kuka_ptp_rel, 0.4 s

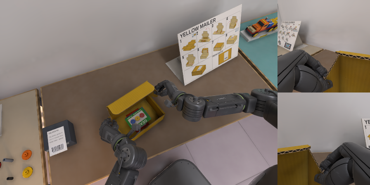R joints 31 37 -57 122 -9 -81 116, 525 -107 181, 53 40 -75, 74 -65 18, 1, tips 14 32 104, 17 47 106, 3 42 105, -10 40 102, -23 41 91. L joints 28 38 -54 123 -10 -81 115, 522 125 179, 54 -38 -75, -71 -68 -18, 0, tips 15 -34 104, 17 -49 106, 4 -43 104, -10 -41 102, -23 -41 92. Torso joints 773. Base. Camera 296 134 793, 39 -25 -89, -59 -81 -3

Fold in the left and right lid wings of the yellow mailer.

R: PTP_REL {A1 -0.04, A2 0.03, A3 0.01, A4 0.10, A5 -0.04, A6 -0.05, A7 0.00}
R: GRIP(6.1)
R: SET_thumb({thumb_x 2.4, thumb_y -11.0, thumb_z 1.7})
R: SET_index({index_x 0.1, index_y 12.0, index_z 2.4})
R: SET_middle({middle_x -0.1, middle_y 3.5, middle_z 0.6})
R: SET_ring({ring_x 0.0, ring_y 3.2, ring_z 0.0})
R: SET_little({little_x 0.1, little_y 3.2, little_z 0.0})
L: PTP_REL {A1 -0.04, A2 0.01, A3 0.01, A4 0.10, A5 -0.04, A6 -0.06, A7 0.00}
L: GRIP(4.7)
L: SET_thumb({thumb_x 3.6, thumb_y 9.9, thumb_z 2.8})
L: SET_index({index_x -0.3, index_y -11.1, index_z 2.9})
L: SET_middle({middle_x 0.0, middle_y -3.7, middle_z 0.3})
L: SET_ring({ring_x 0.0, ring_y -3.2, ring_z 0.0})
L: SET_little({little_x 0.1, little_y -3.1, little_z 0.0})
